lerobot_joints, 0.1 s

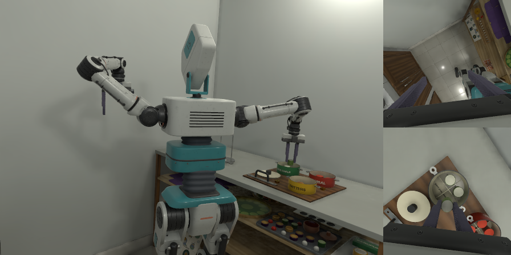R joints 59 121 -84 89 -73 70 -5, 153 -693 102, 0 0 -100, -49 -87 0, 35. L joints -1 127 26 110 133 -96 32, 330 341 363, 0 0 -100, 0 -100 0, 128. Torso joints 398. Base. Camera -1176 515 527, 92 -37 -15, -36 -93 6
{"right_j1.pos": 59.1, "right_j2.pos": 120.9, "right_j3.pos": -83.9, "right_j4.pos": 88.5, "right_j5.pos": -73.1, "right_j6.pos": 70.2, "right_j7.pos": -5.4, "right_grip.pos": 27, "left_j1.pos": -0.7, "left_j2.pos": 126.5, "left_j3.pos": 25.9, "left_j4.pos": 110.3, "left_j5.pos": 132.9, "left_j6.pos": -96.5, "left_j7.pos": 31.8, "left_grip.pos": 100, "t1.pos": 398.2, "forward.pos": 0.0, "left.pos": 0.0, "turn_left.pos": 0.0}

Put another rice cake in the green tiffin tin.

{"right_j1.pos": 59.1, "right_j2.pos": 119.2, "right_j3.pos": -87.8, "right_j4.pos": 88.2, "right_j5.pos": -73.1, "right_j6.pos": 66.1, "right_j7.pos": -5.3, "right_grip.pos": 27, "left_j1.pos": -0.7, "left_j2.pos": 126.5, "left_j3.pos": 25.9, "left_j4.pos": 110.3, "left_j5.pos": 132.9, "left_j6.pos": -96.5, "left_j7.pos": 31.8, "left_grip.pos": 100, "t1.pos": 398.2, "forward.pos": 0.1, "left.pos": 0.0, "turn_left.pos": 0.0}
